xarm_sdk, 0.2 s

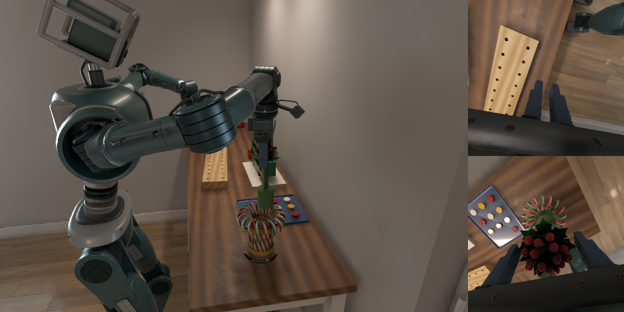R 453 -198 342, 1 0 -100, -43 -90 0, 83. L 299 301 235, -2 0 -100, -100 6 2, 12. Base. Camera 196 -917 679, 21 89 -40, 97 -24 -3
right.set_servo_cartesian([453.0, -197.8, 341.8, -179.8, -0.8, -25.3])
right.set_gripper_position(638)
left.set_servo_cartesian([298.6, 301.1, 235.4, 178.9, 0.1, -93.2])
left.set_gripper_position(92)
base.move(0.0, 0.0, 0.0)

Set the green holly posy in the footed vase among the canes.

right.set_servo_cartesian([441.6, -188.8, 334.3, -179.6, -0.4, -25.4])
right.set_gripper_position(626)
left.set_servo_cartesian([298.7, 300.9, 235.5, 178.9, 0.1, -93.2])
base.move(0.0, -0.1, 0.0)
